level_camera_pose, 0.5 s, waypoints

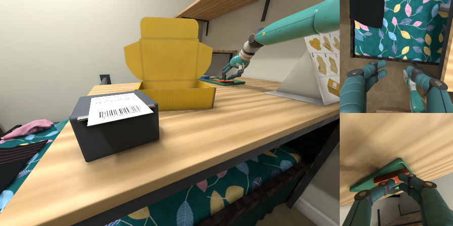R 340 93 721, -11 75 65, -98 -21 7, 6, tips 0 -11 143, 12 12 145, -12 12 145. L -436 -5 70, -8 98 17, 90 0 44, 39, tips 0 29 145, 12 -28 146, -12 -28 146. Base. Head -26 24. Camera 979, 0 41 91, 100 0 0
R585523430489575565402479507006t500500500i500500500m500500500 L391499267492598517590500544039t500500500i500500500m500500500 B500500500 E500500

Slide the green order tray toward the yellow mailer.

R585531431489573568403479507014t500495503i500504502m500503502 L391499267492598517590500545040i500499500m500499500 E500501
